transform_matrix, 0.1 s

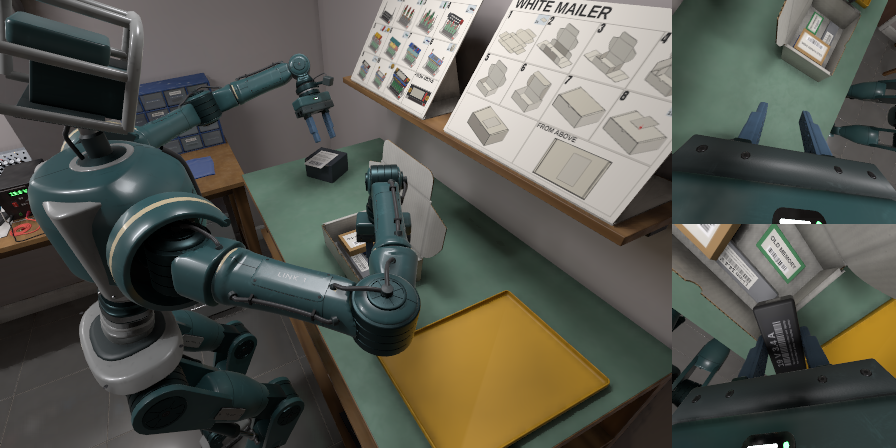R 426 -280 123, -1 1 -100, 71 -71 -1, 43. L 598 136 239, -7 -53 -84, -100 -1 9, 45. Base. Camera -11 -713 703, 47 64 -61, 77 -63 -8
right matrix: 0.709 0.705 -0.005 0.426 0.705 -0.709 0.006 -0.280 0.001 -0.008 -1.000 0.123; gripper: 0.043
left matrix: 0.051 -0.996 -0.069 0.598 -0.848 -0.007 -0.530 0.136 0.528 0.086 -0.845 0.239; gripper: 0.045
base: 0.000 0.000 0.000

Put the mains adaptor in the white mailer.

right matrix: 0.576 0.818 0.005 0.433 0.818 -0.576 0.010 -0.252 0.011 -0.002 -1.000 0.123; gripper: 0.034
left matrix: 0.052 -0.996 -0.069 0.598 -0.847 -0.007 -0.531 0.136 0.528 0.086 -0.845 0.239
